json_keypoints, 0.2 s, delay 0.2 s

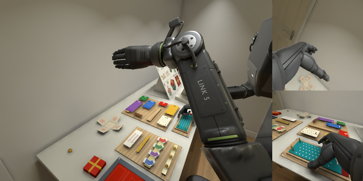R 314 -60 834, 1 54 -84, 100 1 1, 49, tips 12 -3 104, 12 81 105, 5 37 62, -8 34 55, -18 33 50. L 492 260 1223, 74 -61 -27, -64 -77 -1, 81, tips 13 10 103, 18 -89 104, 3 -89 105, -11 -90 102, -24 -88 86. Base. Camera 233 619 1296, 49 -76 -42, -84 -55 2
{"right": {"points": [312.9, -125.4, 934.2, 279.3, -60.3, 833.1, 348.1, -60.0, 833.9], "thumb": [12.2, -2.6, 104.0], "index": [12.0, 81.0, 105.1], "middle": [5.1, 36.6, 62.2], "ring": [-8.2, 33.9, 55.0], "little": [-17.7, 33.1, 49.5]}, "left": {"points": [402.3, 333.7, 1255.3, 459.6, 221.6, 1222.3, 523.7, 299.1, 1223.8], "thumb": [12.6, 10.3, 103.3], "index": [17.7, -89.0, 104.3], "middle": [3.3, -89.5, 105.3], "ring": [-10.6, -90.1, 102.1], "little": [-23.7, -87.9, 85.8]}, "base": [0.0, 0.0, 0.000]}

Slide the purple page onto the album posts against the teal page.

{"right": {"points": [373.1, -120.2, 967.3, 339.0, -54.8, 866.6, 407.6, -53.9, 867.4], "thumb": [12.2, -2.6, 104.1], "index": [12.1, 81.3, 105.0], "middle": [5.2, 36.6, 62.3], "ring": [-8.2, 34.0, 54.5], "little": [-18.0, 33.2, 49.1]}, "left": {"points": [402.0, 333.7, 1255.5, 459.3, 221.6, 1222.4, 523.4, 299.1, 1224.0]}, "base": [-0.2, 0.0, 0.000]}
